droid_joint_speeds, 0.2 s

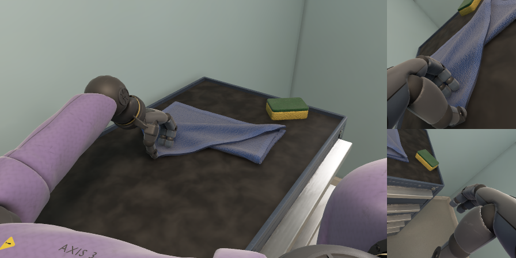R joints 124 40 -77 138 -92 100 -84, 372 -132 162, 0 0 -100, 100 0 0, 83, tips 17 -11 104, 26 92 107, 7 92 107. L joints 84 71 -72 97 95 -54 -13, 556 373 17, 7 -5 -100, -82 57 -8, 28, tips 17 -17 105, 26 -61 107, 7 -61 107. Torso joints 294. Camera -2 353 407, 84 -8 -53, -11 -99 -2

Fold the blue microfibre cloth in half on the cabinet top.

[0.00, 0.00, 0.00, 0.00, 0.00, 0.00, 0.00, 0.00, 0.000, 0.000, 0.000, 0.000, 0.000, 0.000, 0.000, 0.000, 0.000, 0.02, -0.05, 0.00, -0.03, -0.02, -0.02, 0.02, 0.75, 0.000, -0.007, 0.000, 0.000, 0.015, 0.000, 0.000, 0.015, 0.000, 0.000]
